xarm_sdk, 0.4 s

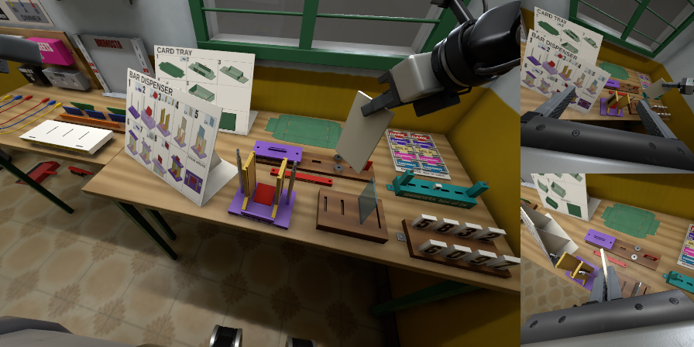R 464 -149 334, 53 31 -79, 49 -87 -1, 3. L 319 315 446, 77 -41 -50, -33 -91 24, 110. Base. Camera 118 10 525, 65 8 -75, 12 -99 0
right.set_servo_cartesian([463.6, -149.4, 334.3, -179.1, -37.9, 29.0])
right.set_gripper_position(26)
left.set_servo_cartesian([319.4, 315.1, 446.1, 154.4, -56.5, 2.0])
left.set_gripper_position(850)
base.move(0.0, 0.0, 0.0)

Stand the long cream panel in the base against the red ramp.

right.set_servo_cartesian([473.9, -84.6, 330.9, -179.4, -38.1, 46.4])
right.set_gripper_position(0)
left.set_servo_cartesian([319.4, 315.2, 446.1, 154.4, -56.5, 2.0])
